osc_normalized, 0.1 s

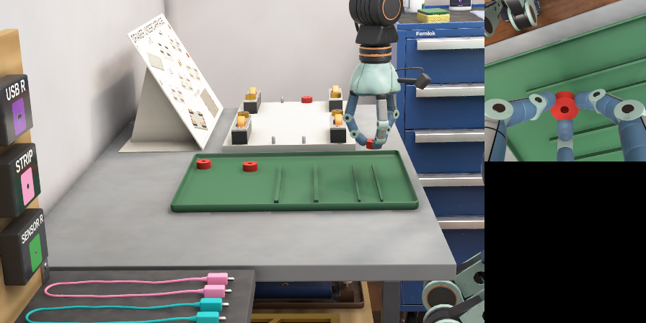R 269 249 838, 1 1 -100, 65 76 1, 24, tips 0 -20 146, 17 10 146, -17 10 146. Base. Camera 217 1754 1238, 19 -94 -28, -98 -19 -4

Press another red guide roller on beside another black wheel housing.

[0.109, -0.130, 0.038, 0.005, 0.001, -0.193, 0.88, 0.000, 0.011, -0.005, -0.017, -0.006, -0.011, 0.011, -0.006, -0.010, 0.000, 0.000, 0.000]
